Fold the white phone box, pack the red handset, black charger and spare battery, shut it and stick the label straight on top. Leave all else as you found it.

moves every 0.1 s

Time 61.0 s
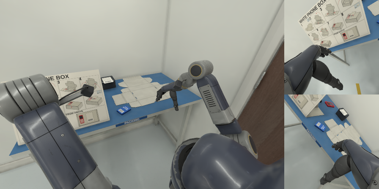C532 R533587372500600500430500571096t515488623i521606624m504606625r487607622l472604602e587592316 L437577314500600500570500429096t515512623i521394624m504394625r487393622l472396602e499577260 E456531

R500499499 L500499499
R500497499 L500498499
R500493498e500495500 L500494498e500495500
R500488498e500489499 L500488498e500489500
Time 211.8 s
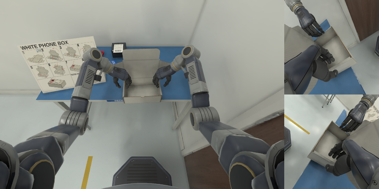C555 R530637364500600500400500495027t515526624i521568626m504568625r487568622l472571609e564609298 L473637361500600500400500494028t515474624i521432625m504432626r487431622l472429609e434611293 E500555

R496523499t500501500i500499499m500499500r500499500l500499500 L504524499t500499500i500501500m500501500r500501500l500501500
R499523499 L501522499
R500517498 L500516499
R500508498 L500508499
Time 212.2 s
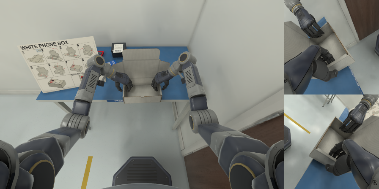C555 R529645364500600499400500495025t515527624i521567625m504567625r487567622l473570609e563612296 L474646361500600500400500494026t515474624i521433625m504433625r487432622l472430609e435614291 E500555

L500502499
hold
Rt500503500i500497500m500497500r500497500l500497500 Lt500499500i500501500r500504500l500504500
R500500499t501506499i500498500m500499500 Lt501491498i500505499m500503499
Rt500501500i500501500r500499500l500499500 Lt500499500i500501500m500501500r500503500
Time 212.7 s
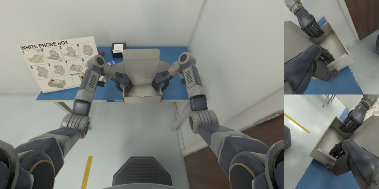C555 R529646364500600500400500495021t515529624i521565625m504566625r487565622l473568609e563612296 L474646361500600500400500494023t515472624i521434625m504433625r487435622l472433609e435614291 E500555

R500500499t500504499i500499500m500499500r500499500l500499500 L500500499t501490498i500505499m500503499
Rt501512497i499494499m500496499 Lt499502500i500499500m499500500
Rt500499500i500498500m500498500 Lt500492498i500504499m500503499
Rt500505499i500498500m500498500r500497500l500496500 Lt501486496i500508498m500504499r500504500l500504500
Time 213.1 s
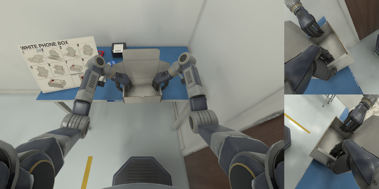C555 R529646364500600500400500495011t516536623i521562624m504563624r487564622l473567609e563612296 L474646361500600500400500494017t515467623i521437625m504435625r487436622l472434609e435614291 E500555

Rt501513495i500494498m500497499r500496500l500495500 Lt503474489i499514495m500508497
Rt503527489i499487496m500493498r500496500 Lt504472486i499515494m500508497r500504500
Rm500494498 Lt502480490i499511495m500504498
Rt502518493i500493498r500498500l500498500 Lt502485494i500509497m500503500r500503500l500502500
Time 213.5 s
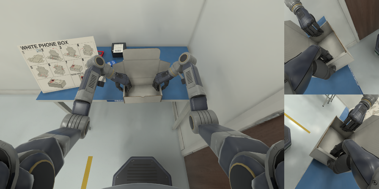C555 R530646364500600500400500495005t516539622i521558624m504560624r487561622l473562609e563612296 L473646361500600500400500494004t516460621i520441623m504440623r487439622l472438609e435614291 E500555

R498499499t502515495 Lt502486495m500502500
Rt503520491i500490496m500496498 Lt503479491i500512496m500504499r501504498
Rt503526487i499487495m501495498r501495498 Lt504473486i499515494m501506497r501505498
Rt504530484i499485493m501493497r501494498 Lt504471484i499516493
Lt504471484r500504499
Rt504532483i499483493m500492497l500498500 Lt504469484i500518493m500507498l501502500
hold
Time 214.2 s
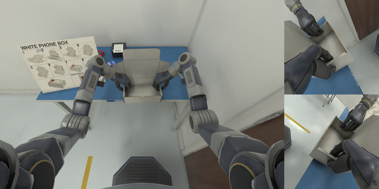C555 R530646364500600499400500495004t516539622i520558624m505559624r487559622l473560609e563612296 L473646361500600500400500494004t516460622i521442624m505441623r487441622l472440609e435614291 E500555

Lr501505498
Rt505532482l500498500 Lt503469483m500507497l500501500
hold
R498498498 L501498499500501500500
R496496494501503500500 L499496500500503500500
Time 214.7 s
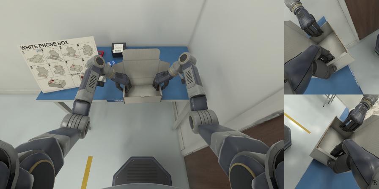C555 R530646364500600499400500494004t515539622i519558624m504559624r487559622l472559609e563612296 L473646361500600500400500494004t517461622i524443624m504442624r488442621l473441609e435614291 E500555

R495495492501505500500 L497494500500505500500
R496496494
hold
hold
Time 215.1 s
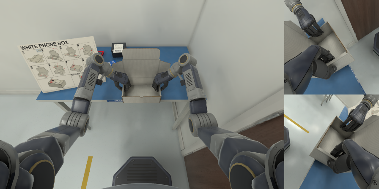C555 R529645362500600500400500498004t515540622i519558624m504559624r487559622l472559609e563614293 L472645362500600500400500499004t517461622i524443624m504442624r488442621l473441609e434612293 E500555

hold
B503499500
Li496518492r500503499 B510497500
B519494500
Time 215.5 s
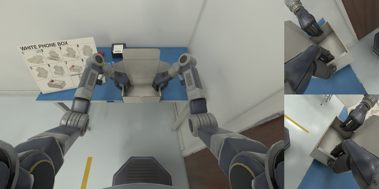C555 R529644362500600500400500498004t515540622i519558624m504559624r487559622l472559609e563614295 L472644362500600500400500499004t517461622i524443624m504442624r488442621l473441609e435612294 E500555

B528490500
B536487500
L503500501l501501500 B542486500
B546484500
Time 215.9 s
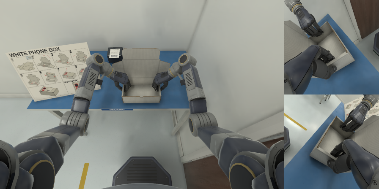C555 R529645362500600500400500498004t515540622i519558624m504559624r487559622l472559609e562614291 L472645362500600500400500499004t517461622i524443624m504442624r488442621l473442609e433612290 E500555

B549483500
B551483500
Li496519491l501502499 B551483500
B550483500
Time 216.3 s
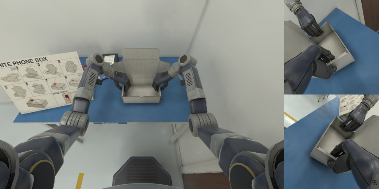C555 R529645362500600500400500498004t515540622i519558624m504559624r487559622l472559609e563614293 L472645362500600500400500499004t517461622i526443624m504442624r488442621l474442609e434612293 E500555

B546484500
Li490520490l501499500 B541486500
R499498498 B535488500
B528490500
